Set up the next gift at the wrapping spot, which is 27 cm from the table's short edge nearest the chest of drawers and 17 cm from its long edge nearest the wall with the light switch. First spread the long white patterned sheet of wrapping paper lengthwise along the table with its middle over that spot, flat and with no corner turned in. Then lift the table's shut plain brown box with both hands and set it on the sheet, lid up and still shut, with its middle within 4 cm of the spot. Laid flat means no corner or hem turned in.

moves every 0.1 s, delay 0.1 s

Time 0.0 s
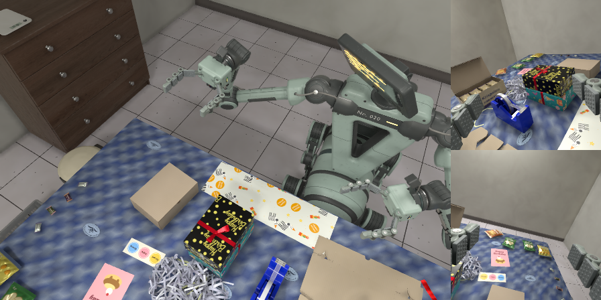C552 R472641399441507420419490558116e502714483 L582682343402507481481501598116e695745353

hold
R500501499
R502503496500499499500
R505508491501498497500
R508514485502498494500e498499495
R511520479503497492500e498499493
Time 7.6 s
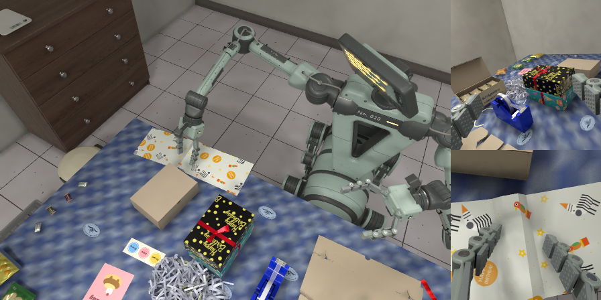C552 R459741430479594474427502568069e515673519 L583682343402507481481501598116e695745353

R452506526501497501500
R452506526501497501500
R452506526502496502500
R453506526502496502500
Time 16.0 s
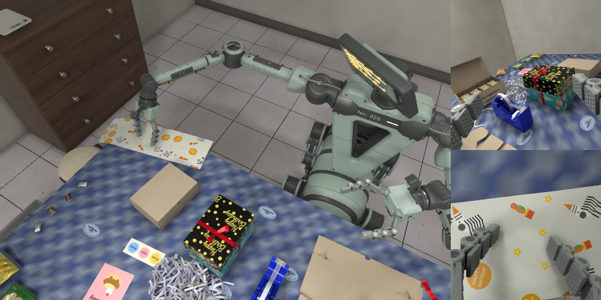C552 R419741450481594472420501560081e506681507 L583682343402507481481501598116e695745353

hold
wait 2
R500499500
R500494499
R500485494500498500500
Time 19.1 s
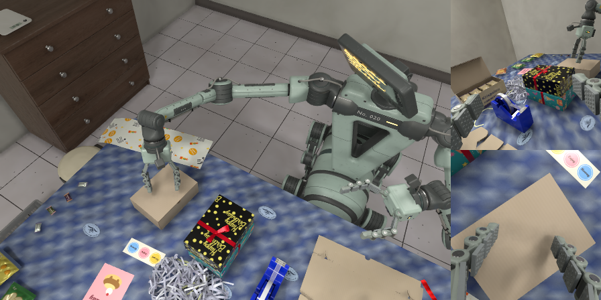C552 R450720382503594466400500490076e495692466 L582682343402507481481501598116e695745353

R498502500500521500500
R498504499499520500500
R498506500499516500500
R499506500500509500500
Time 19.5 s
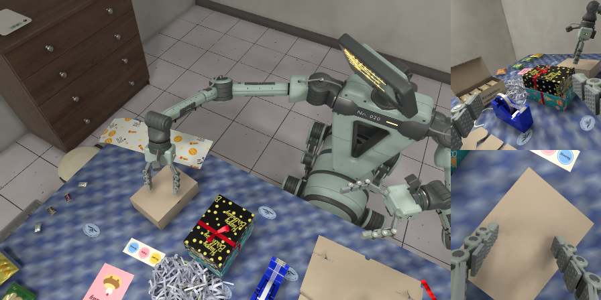C552 R449722381494594466402500519076e495693470 L582682343402507481481501598116e695745353

R500506500
R500504500500501500500
hold
R500500500
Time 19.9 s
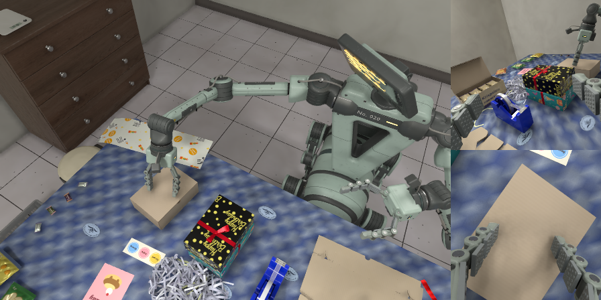C552 R449724381491594467403500525076e496693471 L582682343402507481481501598116e695745353

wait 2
R500501500
R500503500
R500504500
R500503500
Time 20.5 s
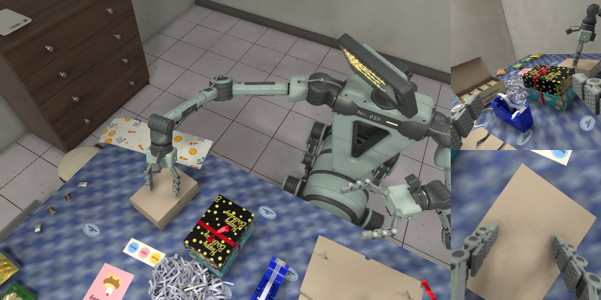C552 R449724381492594467403500525076e496694471 L582682343402507481481501598116e695745353

R500504500
hold
hold
R507504500501503500500
R515504500501507500500
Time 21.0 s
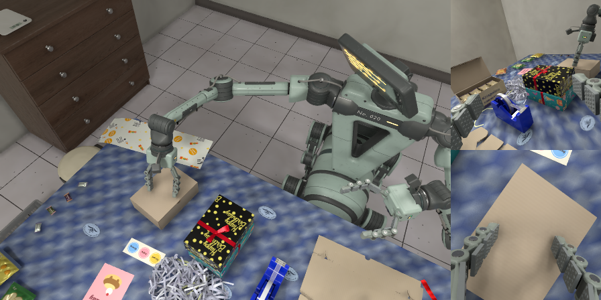C552 R449724381491594466403500525076e496694471 L583682343402507481481501598116e695745353

R529504499502512499500
R540504499502517498500
R545504504502519498500
R546503511501519498500
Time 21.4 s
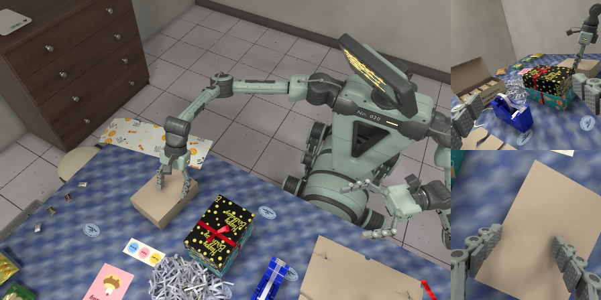C552 R462724382484594471410499544076e496693478 L582682343402507481481501598116e695745353

R545503519501517497500
R543503524501515497500
R544504525502514496500
R546505520502514496500
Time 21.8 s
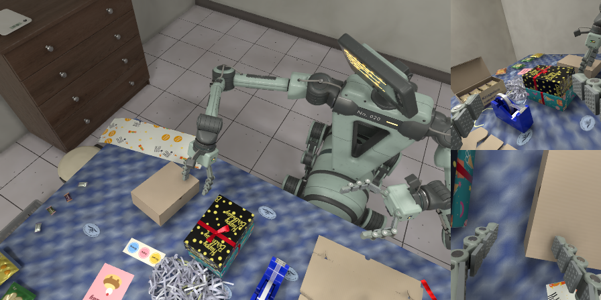C552 R478724389478594476422498563077e498691485 L583682343402507481481501598116e695745353

R548505515503514495500
R548502510502515495500
R549499505501517496500
R549500500501520498500
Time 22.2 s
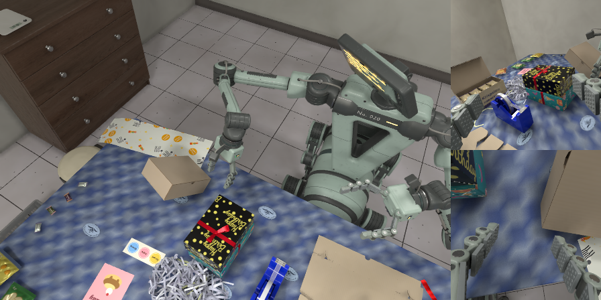C552 R498725397478596483438500578076e498690488 L582682343402507481481501598116e695745353

R548501494501522498500e492511459
R547500488501522498500e492504451
R545500481501520499500e494495444
R542500476501518499500e498487442
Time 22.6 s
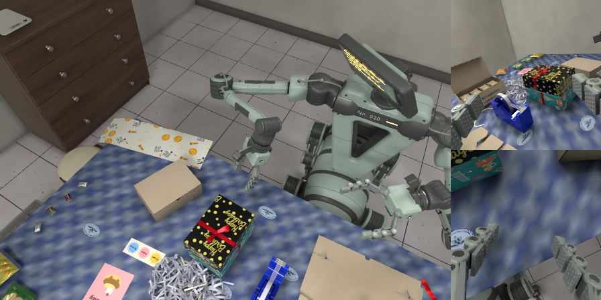C552 R519725395476597491465500594076e496693471 L582682343402507481481501598116e694745353

R540500473500516498500e502481445
R538500470500515499500e506475447 Le501500501
R535500466500514499500e510471448
R531500463500513499500e513469453
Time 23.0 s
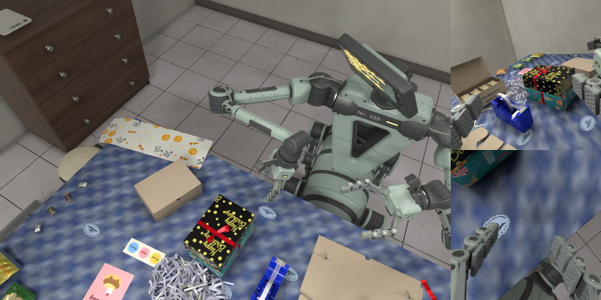C552 R537725384475597498490499600076e497685446 L582682343402507481481501598116e694745353

R528500463499511499500e517466458
R526500465499510499500e519467463
R519499474499507499500e517474473
R512500483499504499500e512480485
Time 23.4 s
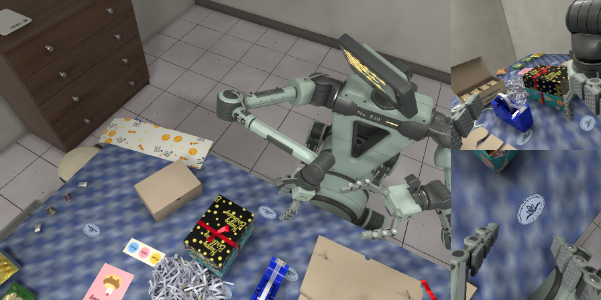C552 R550725368476597503508499600076e505671426 L582682343402507481481501598116e694745353

R505501492499502499500e505490495
hold
R500500500
hold
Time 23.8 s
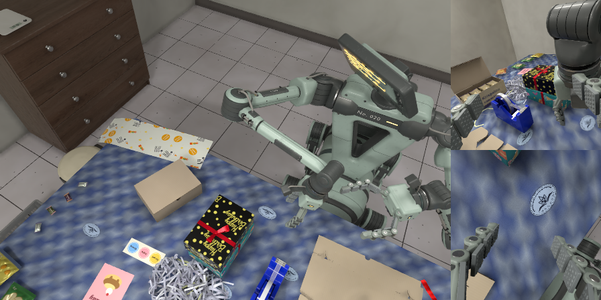C552 R554725364476597504513499599076e508666422 L582682343402507481481501598116e695745353

R499500501500499500510
R494499504499495500500
R487497509499490500500
R475494518499480500500
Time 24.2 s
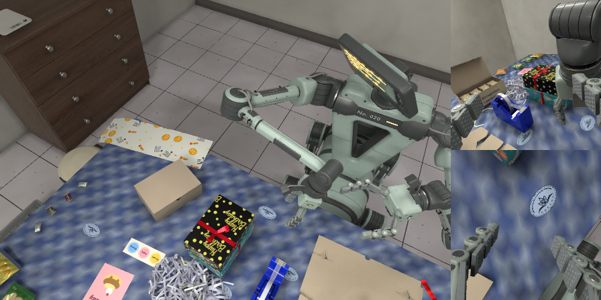C552 R553725365476597503509500600077e507666424 L582682343402507481481501598116e695745353

R464492526499471500500
R457490532498466500500
R453490534498463501500
R452490534499461501500
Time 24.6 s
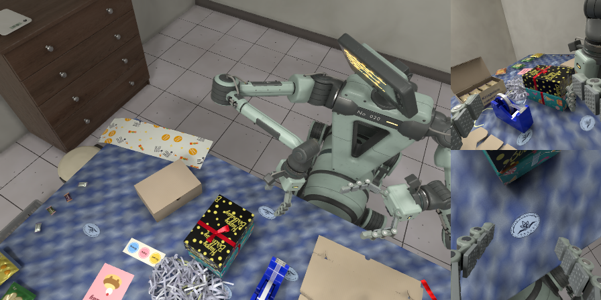C552 R538722375478597491470502595086e498669447 L582682343402507481481501598116e695745354

R451491532501461501500
R448492527503461503500
R446494522504461506500
R444496516506461508500
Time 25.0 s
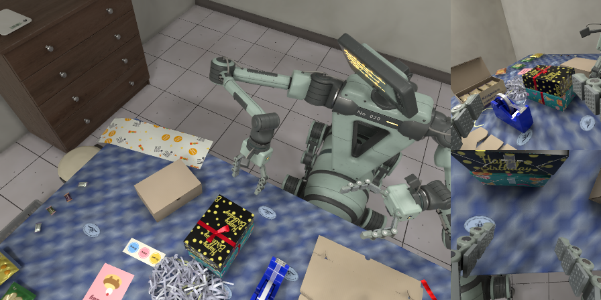C552 R516718388485597479422501563086e496678479 L582682343402507481481501598116e695745354

R443496512507462510500
R442497510507462510500
R442498508507463509500
R443499504505464508500e501498500
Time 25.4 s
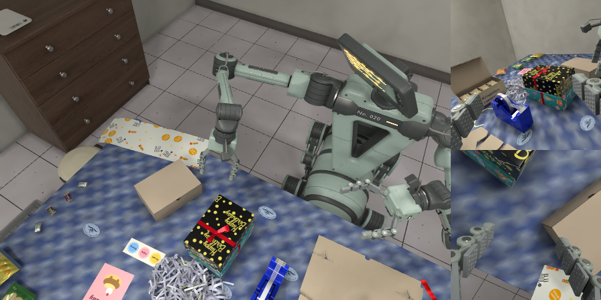C552 R491716394485597479401487509086e498681489 L582682343402507481481501598116e695745353

R443500500503464506500e499495495
R443500497502465505500
R443502494501466504500
R443502492501466503500
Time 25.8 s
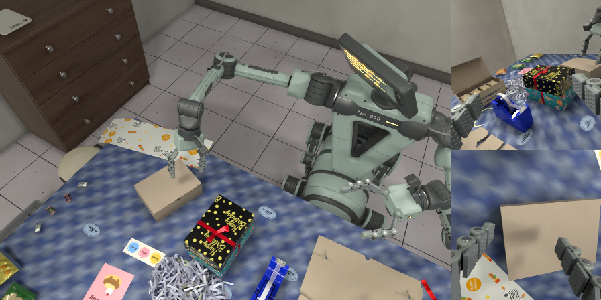C552 R466716394489597476413480456086e498680486 L582682343402507481481501598116e695745353

R444502493501467503500
R451502493501471503500
R457502493501474503500
R463504494501477503500
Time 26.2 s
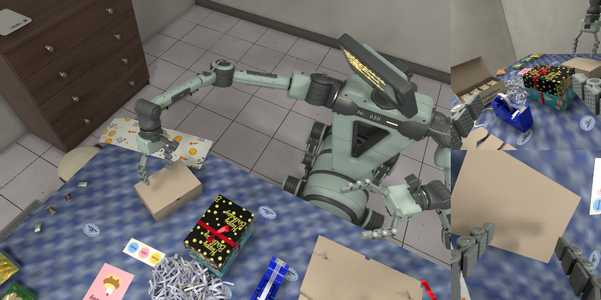C552 R442717392499597474444478420086e496677471 L582682343402507481481501598116e694745353

R471509494501482502500
R477513495501486502500
R487519495501491502500
R496524496
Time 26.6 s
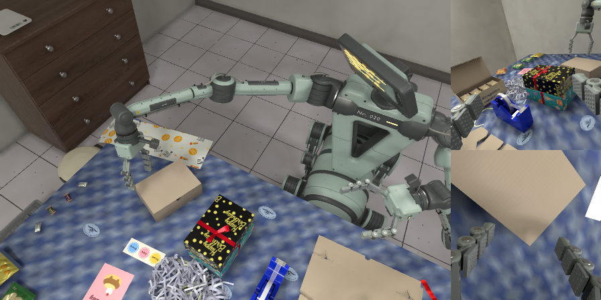C552 R428720390505597475469478407086e497675448 L582682343402507481481501598116e694745353

R500525497
R501524498500500501500
R501517499
R500511500
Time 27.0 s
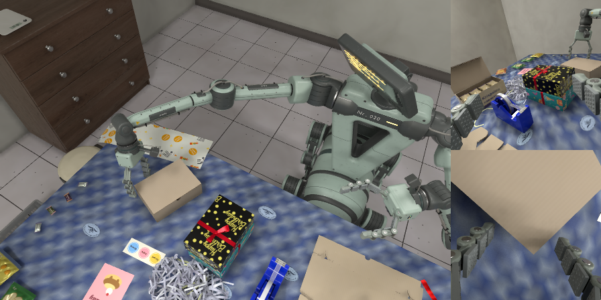C552 R428731389505597476473478406086e497680449 L582682343402507481481501598116e694745353

R501505499
hold
hold
R502499499
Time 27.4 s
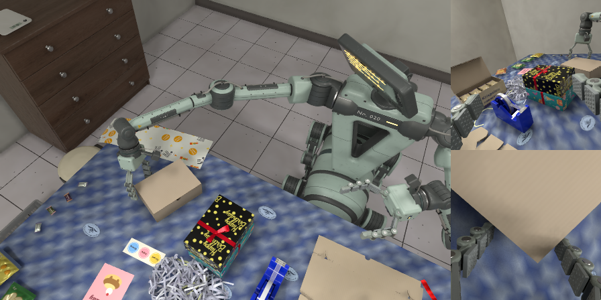C552 R428734389504597476473478406086e496681450 L582682343402507481481501598116e694745353

R505500498
R513500496
R522500494500502499500
R531500493500504499500
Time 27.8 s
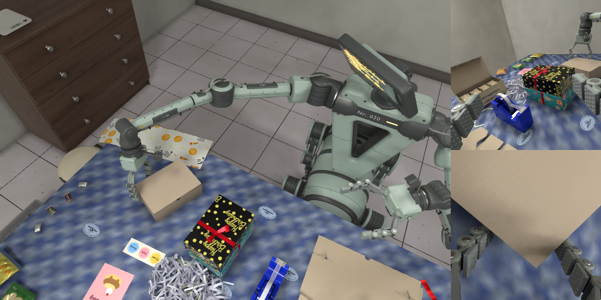C552 R431734388504597476473478406086e496681454 L582682343402507481481501598116e694745353

R536500494500504500500
R538499501500504500500
R538499509500503499500
R538500515500503498500
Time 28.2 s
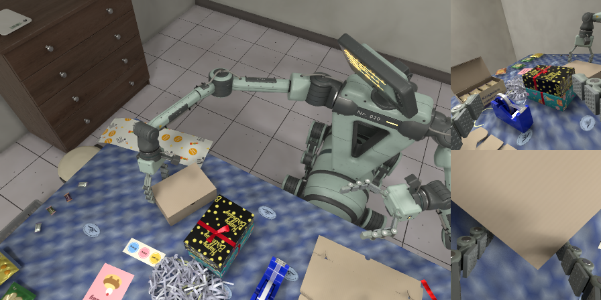C552 R445734387502597476467478408086e495682469 L582682343402507481481501598116e694745353

R537500518500503498500
R536500519500505499500
R536500519500507499500
R537501520500509499500
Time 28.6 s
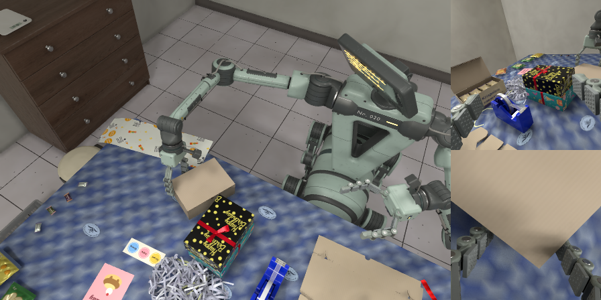C552 R463733395500597476460478411086e499684489 L582682343402507481481501598116e695745353

R537501520500511499500
R536500519500513498500
R536500517501515498500
R538500515501517499500
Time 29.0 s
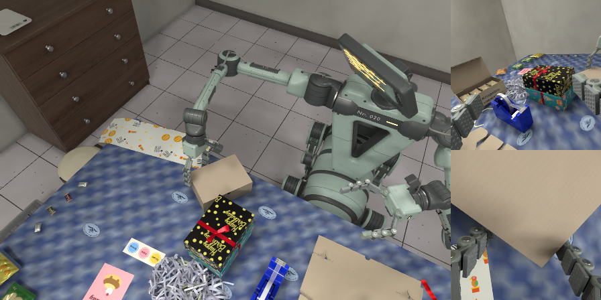C552 R477733403497597475447477419086e502685500 L582682343402507481481501598116e695745353

R539501513500518499500
R539500509500518499500
R539500504501518499500
R539500498501517499500
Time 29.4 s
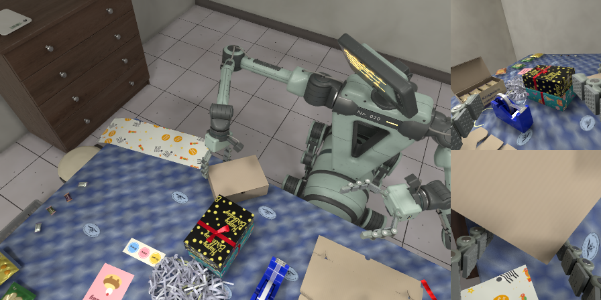C552 R494733409491597477427478436086e506685507 L582682343402507481481501598116e695745353

R540500494500516499500
R539500490500515499500
R538500487500514499500
R536501483500513499500
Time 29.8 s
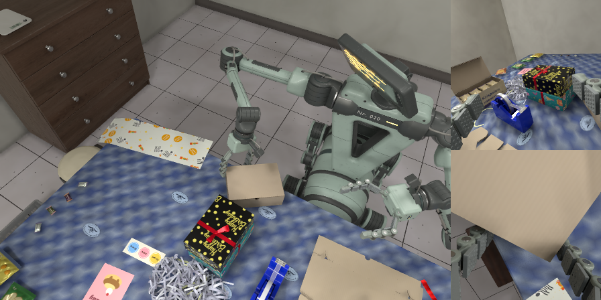C552 R511733407485597480413478456086e504685502 L582682343402507481481501598116e694745353

R536500481500512499500e484492458 Le501500500
R535500479500511499500e486488453
R534499477500510500500
R533501475500510499500
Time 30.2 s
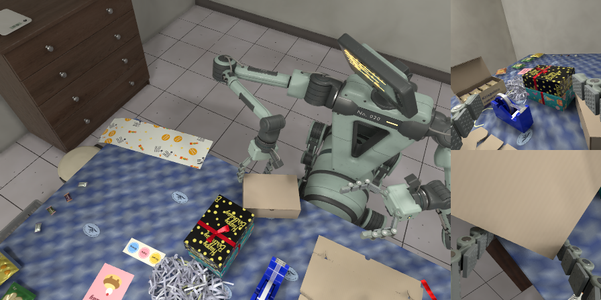C552 R527733400482597483406478473086e497682484 L582682343402507481481501598116e695745353

R531501474500509499500
R529500474500508499500
R527500476500508500500
R520500482499506500500
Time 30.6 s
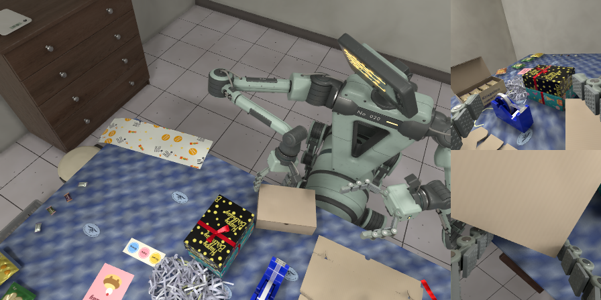C552 R541733389480597486403478486086e495679460 L582682343402507481481501598116e695745353

R513500489499503499500
R506500495
R502500498
hold
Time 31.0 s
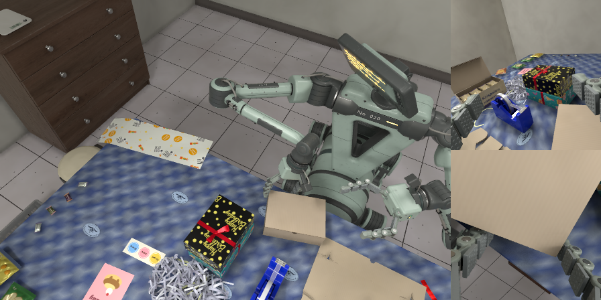C552 R548733384480597487403479492086e497678448 L582682343402507481481501598116e695745353

hold
R498499502
R494497505500501500500
R487495510499505499500
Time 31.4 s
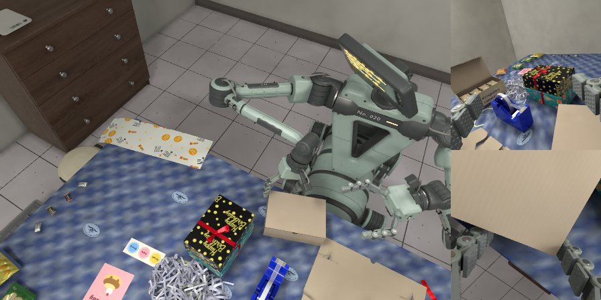C552 R547733384480597487403479492086e497678449 L582682343402507481481501598116e695745353

R479494515497509498492
R469494521495516497500e499501549
R461493524494523496500
R455493525492528495500
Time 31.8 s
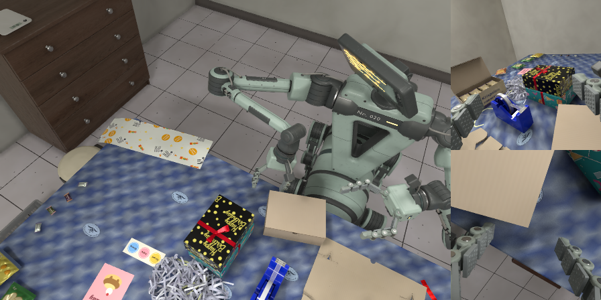C552 R536731391481597485402483512086e495678464 L582682343402507481481501598116e695745353

R451494525491531495500
R450496525492533495500
R450496525493534496492
R449498526494533497500
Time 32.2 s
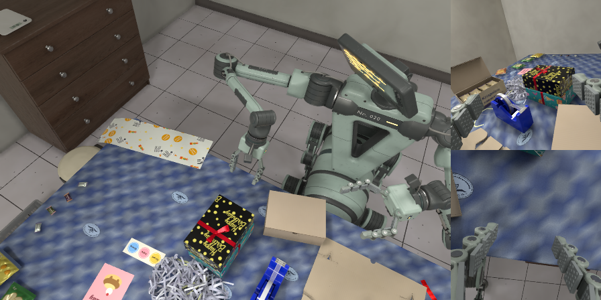C552 R515728402482597482418495557077e499683490 L582682343402507481481501598116e695745353

R448500528496534498500
R448502529498534499500
R448504529500535499500
R448504530501535499500
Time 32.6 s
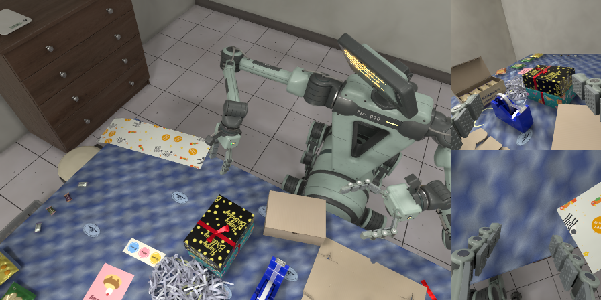C552 R491728414477596487457502590070e505685505 L582682343402507481481501598116e695745353

R447504530501535499500
R447504530500535500500
R448504529500534500500
R448503529501534499500
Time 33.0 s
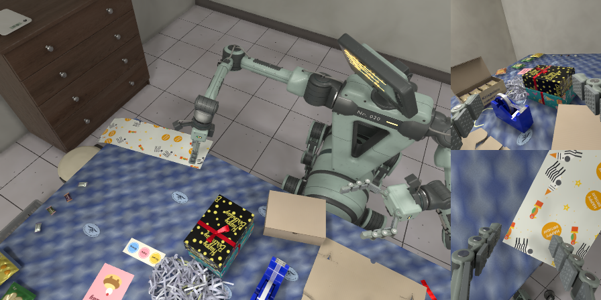C552 R468730427476597500509503600070e506685507 L582682343402507481481501598116e695745353

R448504529501535499500
R448504529500535499500
R449504528500533500500
R454503525501530500500
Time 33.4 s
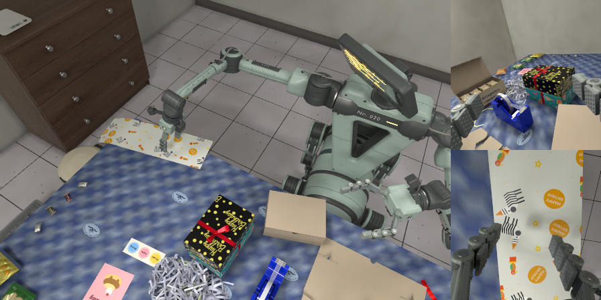C552 R445732440483598511558501581070e504685503 L582682343402507481481501598116e695745353

R461503520501526500500
R473502513501518500500
R484501507500510501500e496496489 Le501500500
R493500501500504501500
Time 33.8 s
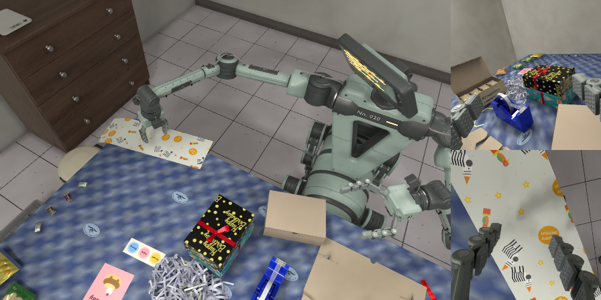C552 R430733448489598517582499557070e500685494 L582682343402507481481501598116e695745353

R498499499
hold
hold
hold
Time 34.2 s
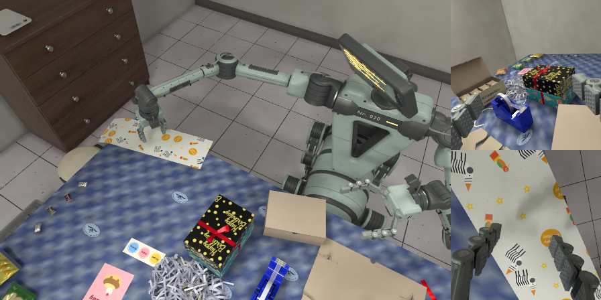C552 R429733448489598517584500555070e500684493 L582682343402507481481501598116e695745353

hold
R500506500
R500513500
R500517500501499500500
R500516500
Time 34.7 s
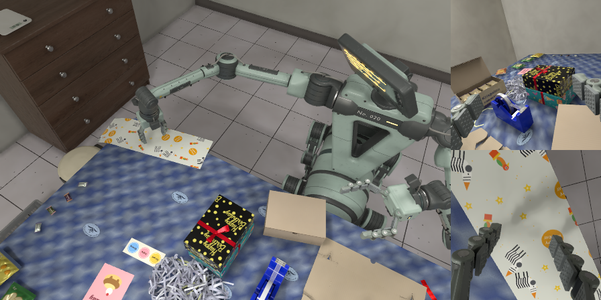C552 R429736448489598517583500555070e500684493 L582682343402507481481501598116e695745353

R500512500
R500507500
hold
R500502500500500500500
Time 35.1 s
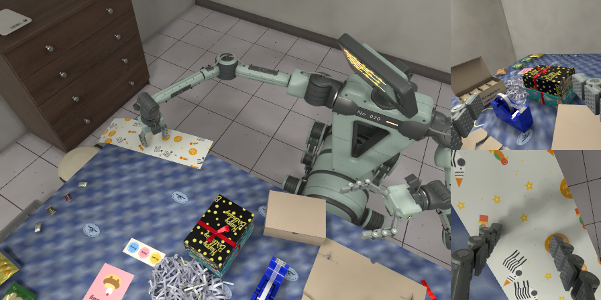C552 R429741448488598517583500556070e500685493 L583682343402507481481501598116e695745353

hold
hold
R502502495500496500500
R505502489500491500500
R508502480500485500500
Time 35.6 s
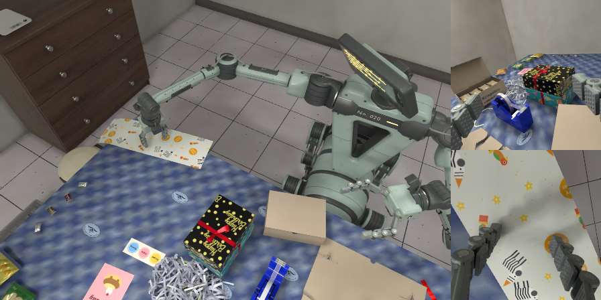C552 R429741447487598517582500558070e500685494 L583682343402507481481501598116e695745353

R511502473500479499500
R512502469500476499500
R512502469500475499500
R513502469500475499500
